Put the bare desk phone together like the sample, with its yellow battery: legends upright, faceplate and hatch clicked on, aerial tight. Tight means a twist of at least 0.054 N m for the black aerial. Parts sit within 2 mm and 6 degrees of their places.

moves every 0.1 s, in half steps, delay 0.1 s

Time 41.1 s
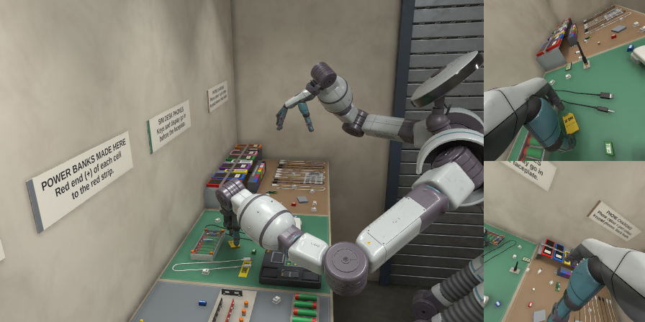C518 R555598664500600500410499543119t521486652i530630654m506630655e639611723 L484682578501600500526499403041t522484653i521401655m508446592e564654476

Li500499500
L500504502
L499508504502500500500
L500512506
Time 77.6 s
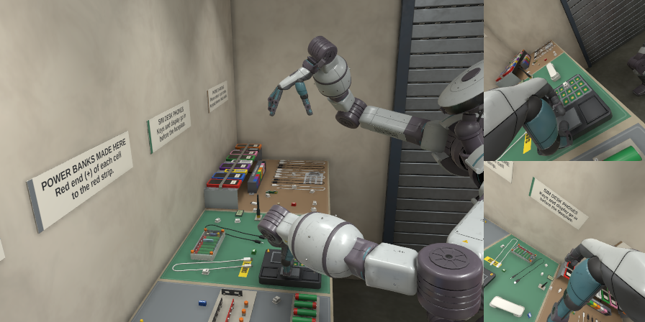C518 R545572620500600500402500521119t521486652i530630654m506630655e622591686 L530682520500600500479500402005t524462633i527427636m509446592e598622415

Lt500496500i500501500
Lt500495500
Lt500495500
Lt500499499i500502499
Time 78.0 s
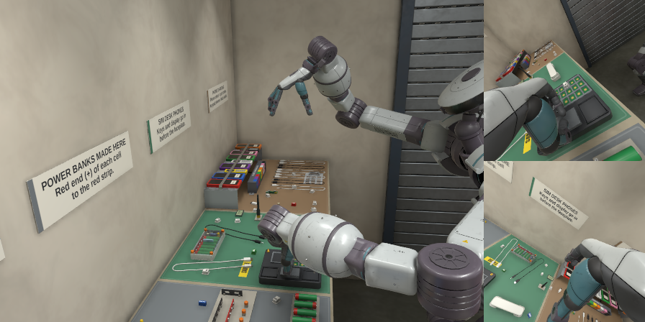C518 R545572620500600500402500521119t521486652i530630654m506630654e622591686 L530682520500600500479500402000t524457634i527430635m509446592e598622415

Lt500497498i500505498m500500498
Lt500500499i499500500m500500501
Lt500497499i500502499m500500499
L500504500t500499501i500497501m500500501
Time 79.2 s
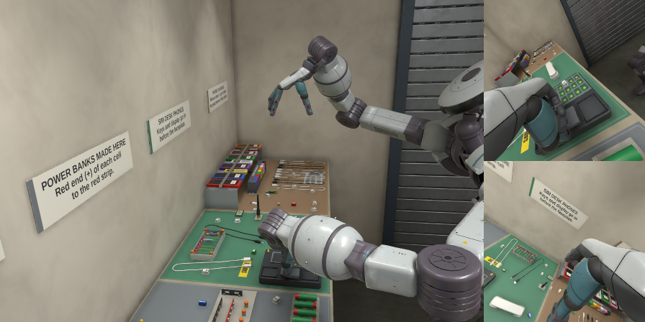C518 R545572620500600500402500521119t521486652i530630654m506630655e622591686 L530684520500600501479501402000t524453633i528430635m509446592e598623416

L500514498i499499502
L499518498498500500500
L499520498i499498502
L499522498t500500501
L499524498i499498503
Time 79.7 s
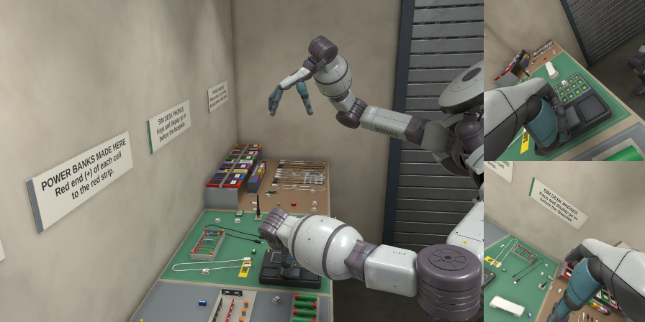C518 R546572620500600500402500521119t521486652i530630654m506630655e622591686 L530684520500600500480500402000t524453633i527431634m509446592e598623416

L500526498i499497503
L500528498
Lt500501501i499498502
Lt500499500i500501501m500500499
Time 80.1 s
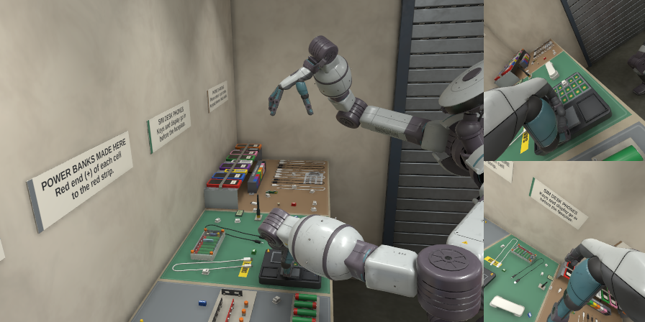C518 R546572620500600500402500521119t521486652i530630654m506630655e622591686 L530685520500600500480500402000t524453633i527431634m509446592e598624416

Lt500496499i500503500m500500496
Lt501494498i501505499
L499524498t501494498i501505499e500500500
L499506496t501498499i500502500m500501500e500492498
L500488494t500503501i499497502m500500503e503490495
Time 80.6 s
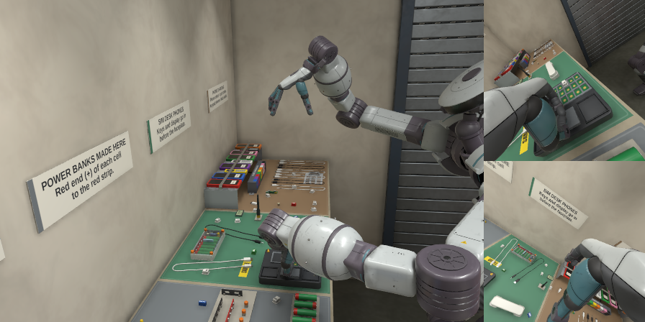C518 R546572620500600500402500521119t521486652i530630654m506630655e622591686 L530685520500600500480500402000t525450631i528433632m509446589e598623416

L500476494t500506502i499494503m500500504e503488495
L500468498
L501460502
L501456502
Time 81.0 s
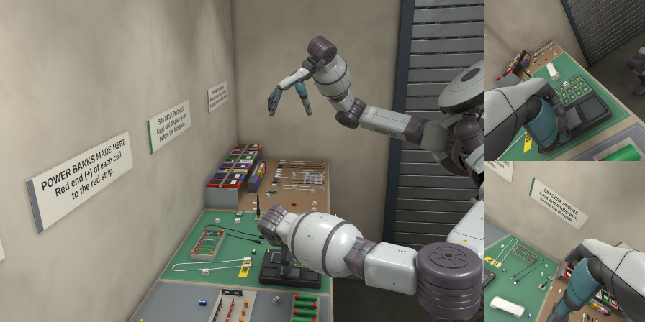C518 R545572620500600500402500520119t521486652i530630654m506630655e622590686 L530681519500600500480500402000t525455632i527429635m509446592e598621415

L500470500
hold
L500502500500500500500
hold
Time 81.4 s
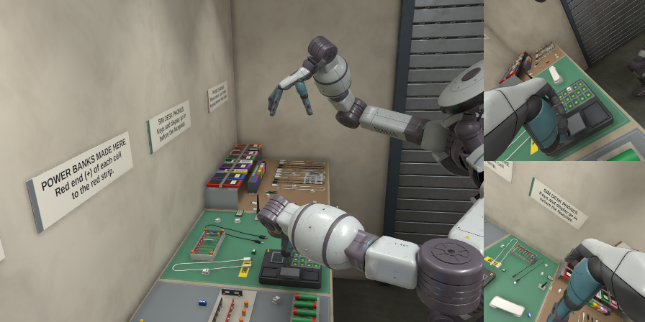C518 R545572620500600500402500521119t521486652i530630654m506630655e622590686 L530674519500600500480500402000t524456633i527428636m509446593e598619415

L501500504t500501501i500499500
L503500530t500505501i499495500
L508498560t500507500i499493500e475498527
L512498594e460498544
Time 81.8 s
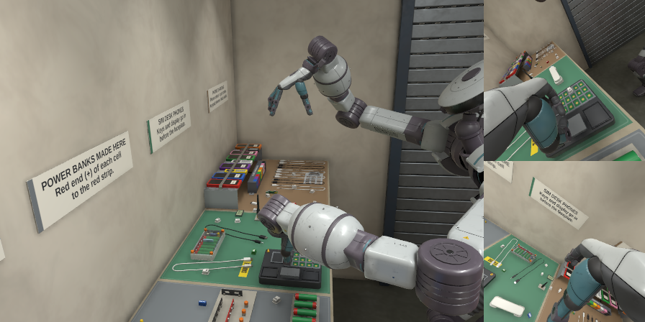C518 R545572620500600500402500520119t521486652i530630654m506630655e622590686 L530674522500600500480500402000t524457634i527426636m509446593e597620416

L512496616e451502558
L514496625e446504569
L516494626e449504572
L517496624e450502578
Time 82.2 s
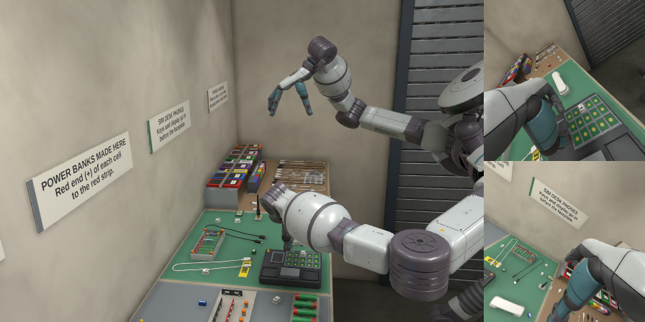C518 R545572620500600500402500521119t521486652i530630654m506630655e622591686 L533674545500600499479499402009t524463633i526421636m509446593e587620429

L517496624e450500585
L517498624502502500500e454502587
L514500625501504502500e457502592
L514500625501504502500e459500599
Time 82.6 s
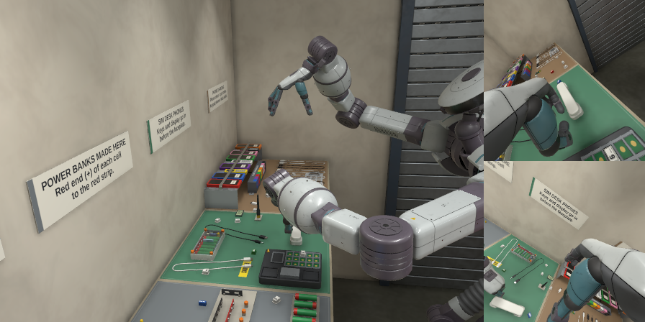C518 R545572620500600500402500521119t521486652i530630654m506630655e622591686 L538673576500600499478499402009t524463633i526421636m509446593e574620453

L517498624502506500500e464502602
L517500624502506500500e470502606
L517502624502504500500e473500609
L515502623501504502500e478502612
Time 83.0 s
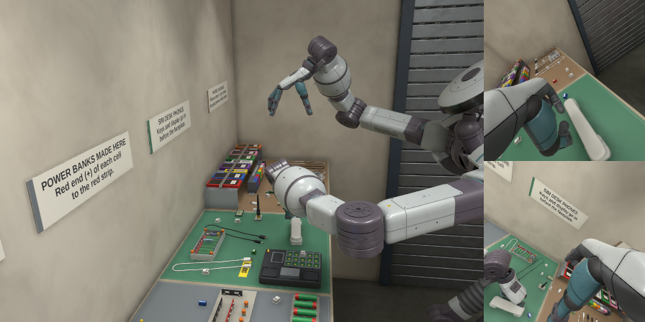C518 R545572620500600500402500521119t521486652i530630654m506630655e622590686 L541673600500600499475500403009t524463633i526421636m509446593e568620471

L515504623501506502500e486504614
L514506625501506502500e492500617
L517512624502504500500e497504619
L515520621502504500500e505512621
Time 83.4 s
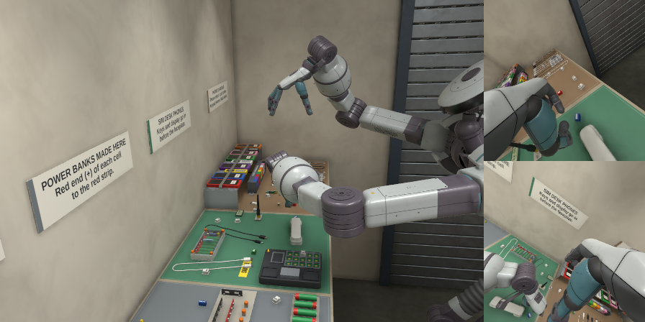C518 R545572620500600500402500521119t521486652i530630654m506630654e622590686 L544674627500600500471500404009t524463633i526421636m509446593e565620496

L514526619501504502500e514516619
L513534606501504502500e518518610
L511536589501504502500e520516594
L507530564
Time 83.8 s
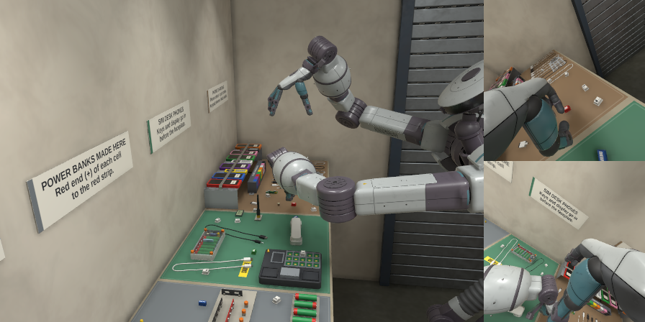C518 R545572620500600500402500521119t521486652i530630654m506630655e622590686 L548679653501600499468500405009t524463633i526421636m509446593e568623522

L504522542501502502500
L500514518
hold
L498500500
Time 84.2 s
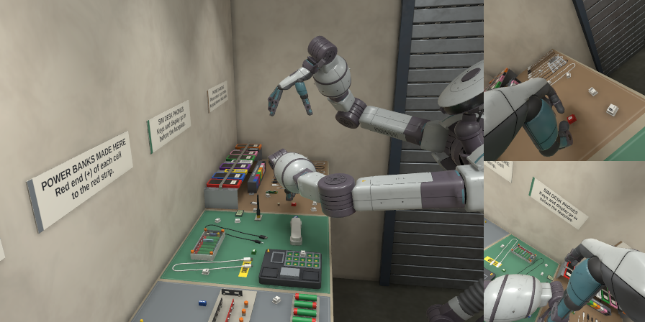C518 R545572620500600500402500521119t521486652i530630654m506630655e622591686 L550684663500600499466500406009t524463633i526421636m509446593e571625534

hold
L501502502
L511516507
L517528513500498500500
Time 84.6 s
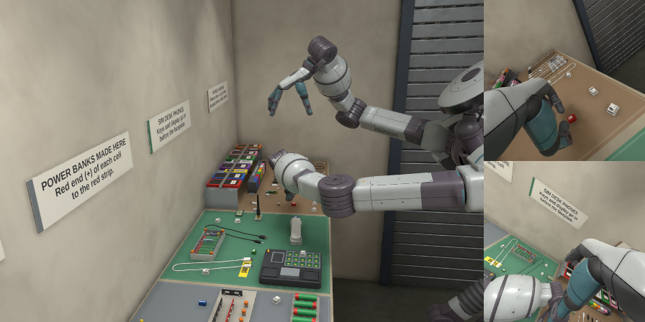C518 R545572620500600500402500521119t521486652i530630654m506630654e622591686 L549684663500600500466500406009t524463633i526421636m509446593e571626534

L512532509
L503528503
L500522500
L500514500
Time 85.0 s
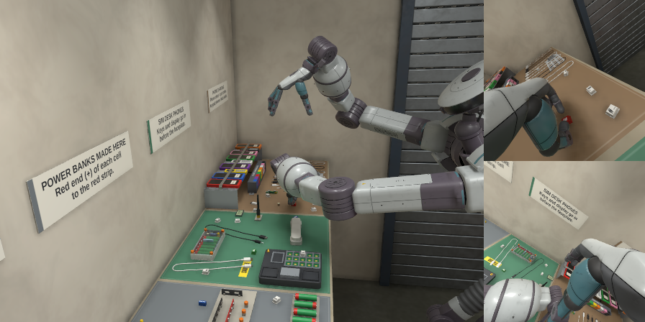C518 R545572620500600500402500521119t521486652i530630654m506630654e622591686 L552691665500600500467500406009t524463633i526421636m509446593e572629535

hold
hold
hold
Lt500495500i501504500
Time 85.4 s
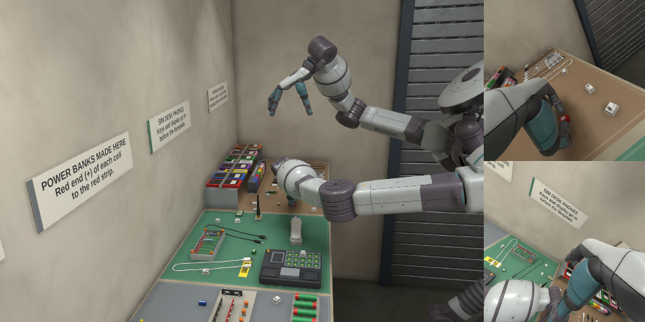C518 R545572620500600500402500521119t521486652i530630654m506630655e622591686 L552692665500600500467500406009t524463633i526421636m509446593e573630535

Lt500493500i501505500
Li501505500
Li500505500
Li500505500
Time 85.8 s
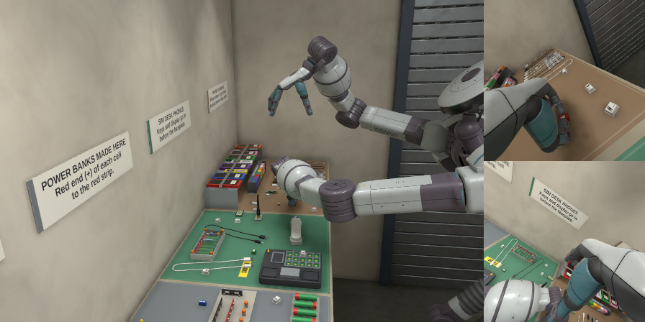C518 R545572620500600500402500521119t521486652i530630654m506630654e622591686 L552692665500600500467500406000t524456633i527426636m509446593e573630535

Lt500502500i500501500
Lt500501499i500501499
Lt500498498i500503498m500500496
Lt500498499
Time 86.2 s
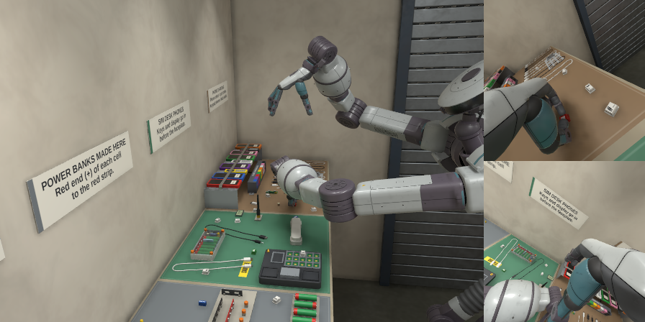C518 R545572620500600500402500521119t521486652i530630654m506630654e622591686 L552692665500600500467500406000t524457633i527428635m509446592e573630535

Lt500497499i500504498
Lt501496499i501504498m500500496
Lm500500496
Lm500500496
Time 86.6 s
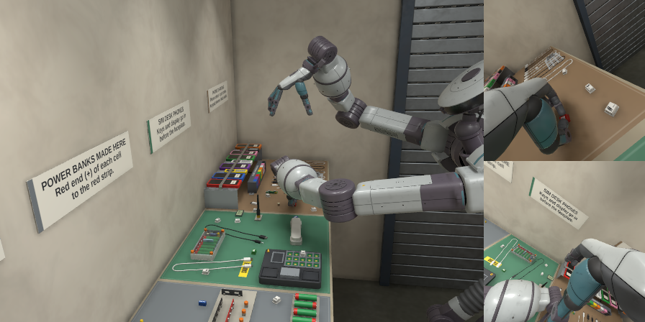C518 R545572620500600500402500521119t521486652i530630654m506630655e622591686 L552692665500600500467500406000t524457633i527428635m509446587e573630535

L500494500m500500496
L500484500m500500496
L498468491500496500500e491476485
L496454474500488500500m500500497e483468461
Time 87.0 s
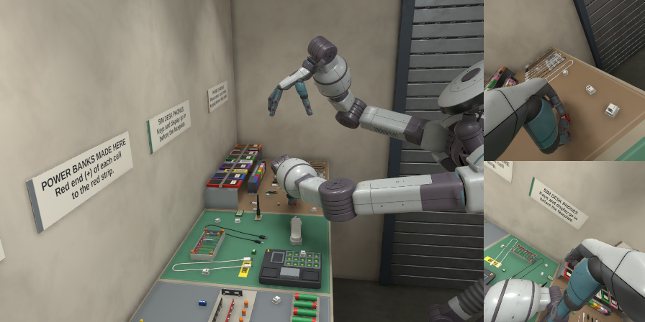C518 R545572620500600500402500521119t521486652i530630654m506630655e622591686 L552689665500600500468500405000t524457633i527428635m509446582e572628534

L492448442500476498500e473458419
L486450406500462498500m500499498e466450378
L480456382500450500500e471442353
L482468372500446498500e483448354
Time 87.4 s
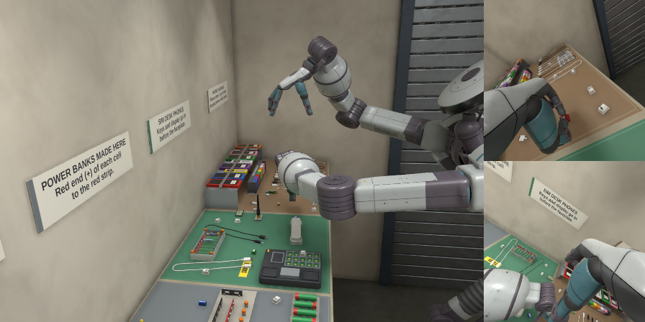C518 R545572620500600500402500521119t521486652i530630654m506630655e622591686 L549679650499600500490500401000t524457633i527428635m509445580e567620518

L483480370500446498500e495454363
L482490372499444498500e504462367
L482498372499444498500e511474379
L480500371499444498500e518484385
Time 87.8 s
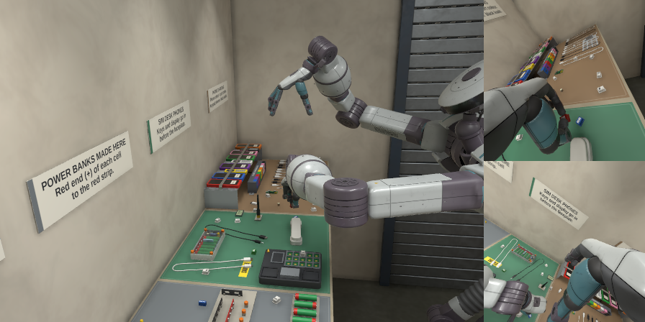C518 R545572620500600500402500520119t521486652i530630654m506630654e622591686 L545675622500600500531500405000t524457633i527428635m509445579e565610487

L480498371498444500500e524488388
L482502372498444500500e527496398
L480502371498444500500e532498405
L480504371498444500500e534500412
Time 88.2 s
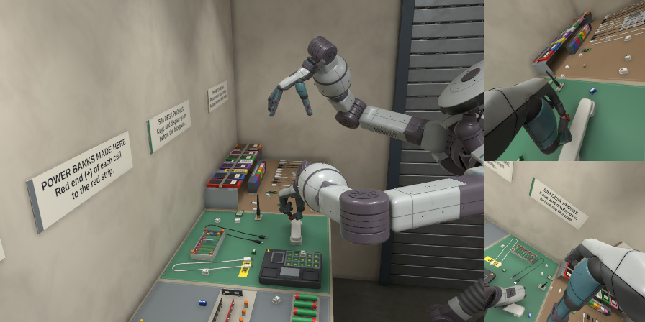C518 R545572620500600500402500520119t521486652i530630654m506630655e622591686 L541675593500600501568501426000t524457633i527428635m509445579e570608462

L480510371498444500500e537506418
L480514373496444499500e537510425
L480514380496446499500e535504434
L484518391496452499500e532508444
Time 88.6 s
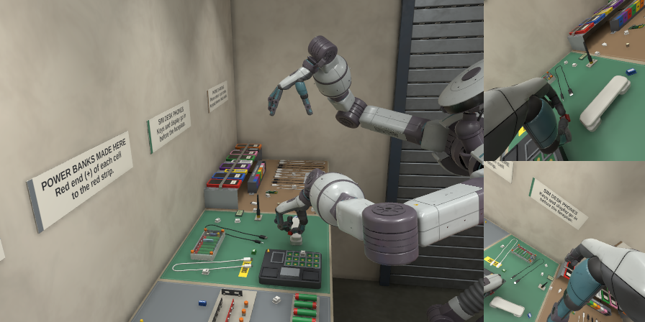C518 R545572620500600500402500520119t521486652i530630654m506630654e622590686 L537677566500600501592501460000t524457633i527428635m509445579e578609442

L486516414496462499500e525506459
L489514437498472500500e516500475
L493510463498482500500e510504486
L495504486e503504497
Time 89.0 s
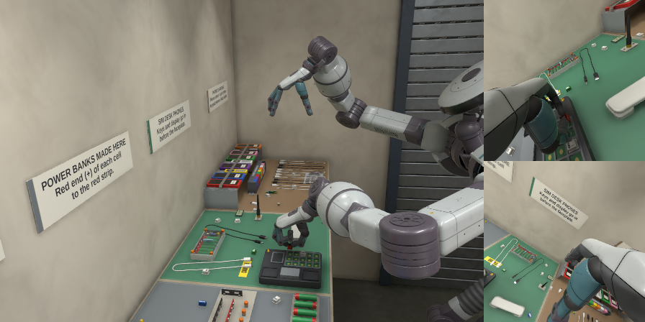C518 R545572620500600500402500521119t521486652i530630654m506630655e622591686 L534680548500600501599501485000t524457633i527428635m509445579e584610432

L499502498e497496505
Le497496505
L500498500498500500500
hold
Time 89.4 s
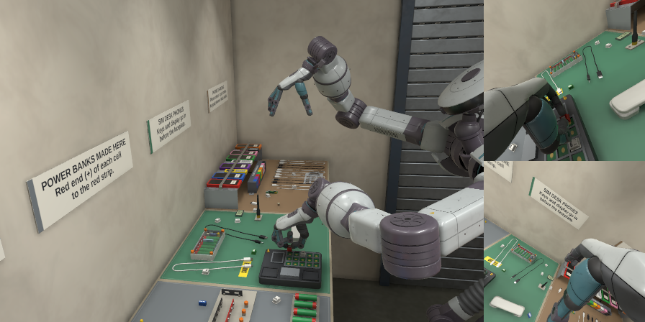C518 R545572620500600500402500521119t521486652i530630654m506630654e622590686 L534680548500600500599500487000t524457633i527428635m509445579e584610431

L500502500
hold
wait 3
L502508500
L501516502500502500500
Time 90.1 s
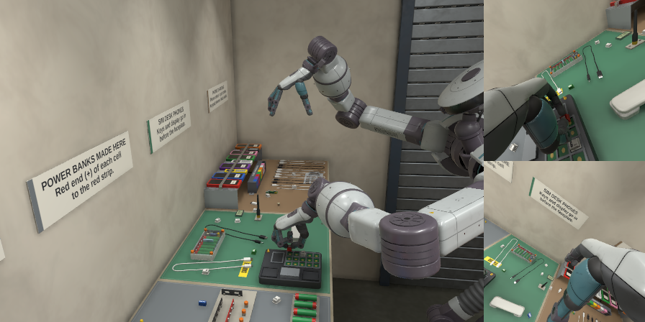C518 R545572620500600500402500521119t521486652i530630654m506630655e622591686 L534680547500600500599500487000t524457633i527428635m509445579e584610431

L501520502
L500516500
L500512500
L500508500
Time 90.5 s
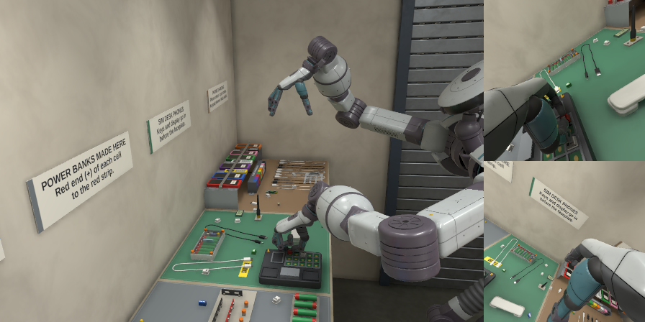C518 R545572620500600500402500521119t521486652i530630654m506630654e622591686 L534684548500600500599500486000t524457633i527428635m509445579e584612432

hold
L500502500
hold
hold
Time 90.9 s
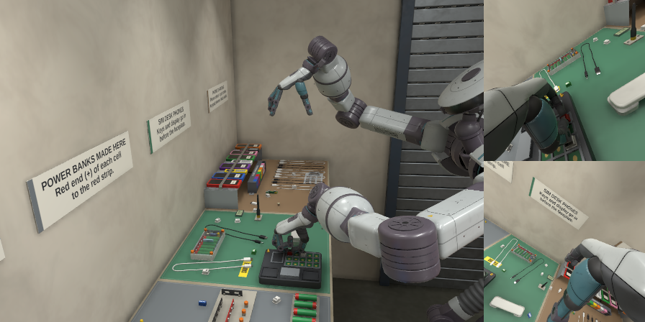C518 R545572620500600500402500521119t521486652i530630654m506630655e622591686 L534685548500600500599500486000t524457633i527428635m509445579e584613432

Li500503499
Lt500499500i500501500
Lt500501500i500499500
hold
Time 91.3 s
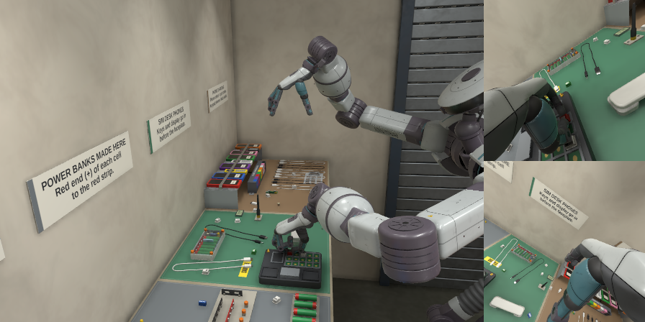C518 R545572620500600500402500521119t521486652i530630654m506630654e622591686 L534685548500600500599500486001t524457633i527428636m509445579e584613432

Lt500502500i500499500
Li500498500
Lt500504500i499496500
Lt500502500m500501505
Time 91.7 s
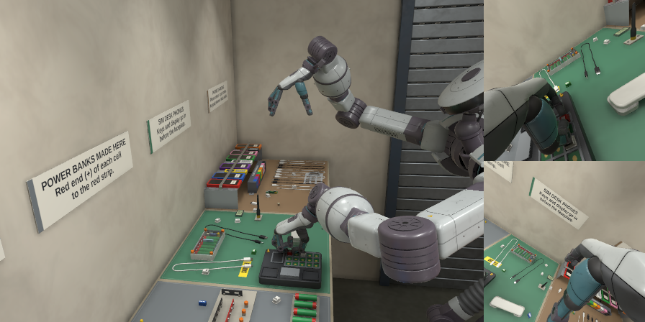C518 R545572620500600500402500521119t521486652i530630654m506630655e622591686 L534685548500600500599500486003t524459633i527427635m509445579e584613432

Li499497500m500500507
Lm500500507
L500498500m500500508
L500488500m500500506
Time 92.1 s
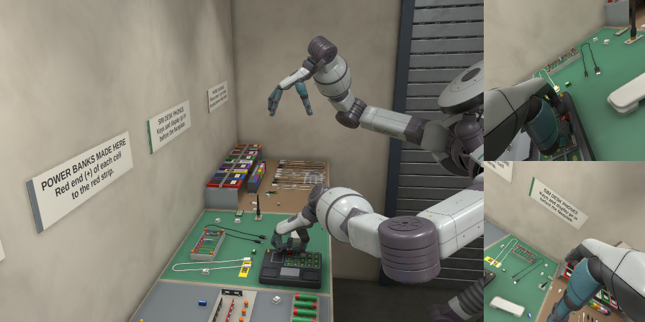C518 R545572620500600500402500521119t521486652i530630654m506630655e622591686 L534685548500600500599500486007t524461633i526423635m509445586e584613432

L500476502m500500505
L495466519
L487460542
L478462581500502500500e456476569
